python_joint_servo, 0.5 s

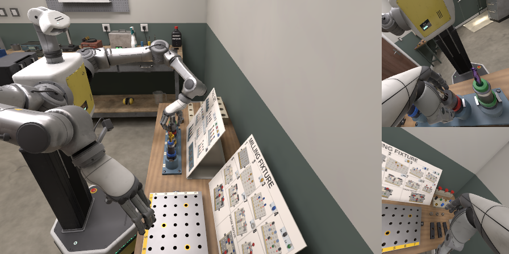R joints 46 133 -61 109 -82 43 -141, 413 -618 294, 0 0 -100, 81 -59 0, 104, tips 9 -10 133, 25 112 135, 7 113 135, -11 113 131. L joints 92 32 -99 75 -42 81 65, 522 -4 128, 1 2 -100, 95 30 1, 48, tips 13 -19 134, 25 -83 135, 6 -83 135, -12 -83 131. Torso joints 688. Base. Camera 524 -953 735, 8 83 -55, 100 -10 0
right.servo_j([0.795, 2.326, -1.066, 1.896, -1.424, 0.756, -2.462])
right.gripper.move(0.104)
right.move_thumb(0.009, -0.010, 0.133)
right.move_index(0.025, 0.112, 0.135)
right.move_middle(0.007, 0.113, 0.135)
right.move_ring(-0.011, 0.113, 0.131)
left.servo_j([1.597, 0.554, -1.730, 1.305, -0.732, 1.409, 1.139])
left.gripper.move(0.048)
left.move_thumb(0.013, -0.019, 0.134)
left.move_index(0.025, -0.083, 0.135)
left.move_middle(0.006, -0.083, 0.135)
left.move_ring(-0.012, -0.083, 0.131)
torso.move(0.688)
base.move(0.000, 0.000, 0.000)

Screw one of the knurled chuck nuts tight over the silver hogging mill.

right.servo_j([0.794, 2.325, -1.068, 1.893, -1.425, 0.755, -2.464])
left.servo_j([1.651, 0.828, -1.868, 1.724, -0.767, 0.571, 2.099])
left.move_thumb(0.013, -0.018, 0.134)
left.move_middle(0.006, -0.082, 0.135)
